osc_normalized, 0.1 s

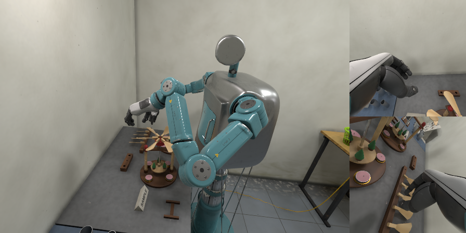R 388 -413 130, 11 -12 -99, 45 89 -6, 10, tips 15 29 125, 16 65 125, 6 44 74. L 460 131 428, 11 -45 -88, -97 -24 0, 31, tips 15 -23 125, 22 -69 125, 4 -70 125. Base. Camera 409 803 784, -13 -89 -44, -99 11 7

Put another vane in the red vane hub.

[0.081, 0.039, -0.093, 0.012, -0.038, 0.100, 0.78, 0.000, 0.000, 0.000, 0.000, 0.000, 0.000, 0.000, 0.000, 0.000, 0.000, 0.000, 0.000, 0.000, 0.000, 0.000, 0.34, 0.000, 0.000, 0.000, 0.000, 0.000, 0.000, 0.000, 0.000, 0.000, 0.000, 0.000, 0.000]
